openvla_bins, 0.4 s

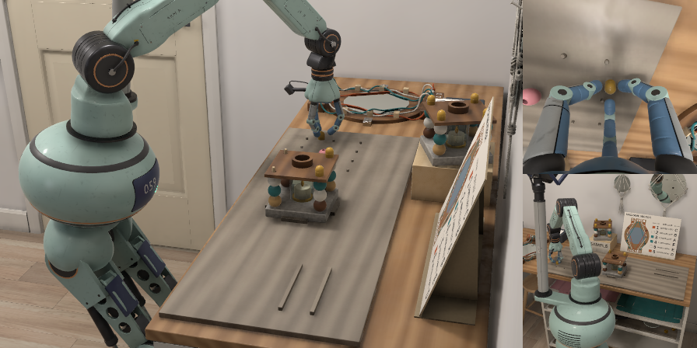R 167 -122 2215, 2 91 41, 62 -34 71, 28, tips 0 -22 146, 19 11 146, -20 11 146. Base. Camera 1640, -3 -91 -42

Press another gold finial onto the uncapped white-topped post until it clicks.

128 133 131 128 128 128 29 128 131 128 124 126 127 131 126 128 128 128 128
